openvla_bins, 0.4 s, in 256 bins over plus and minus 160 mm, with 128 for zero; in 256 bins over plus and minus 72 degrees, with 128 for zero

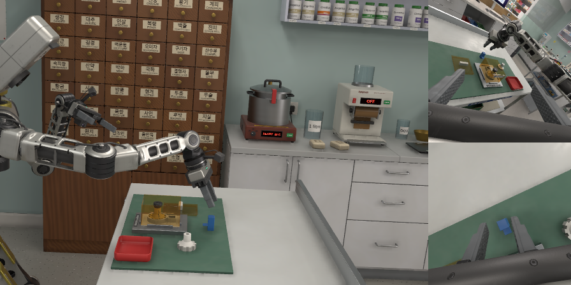R -7 184 1710, 36 91 20, -17 28 -95, 38. L -392 -61 1898, 75 43 -50, -46 -21 -86, 110. Camera 1540, 7 -97 -24

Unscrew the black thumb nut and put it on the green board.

116 101 121 132 151 142 88 128 128 128 128 128 128 255
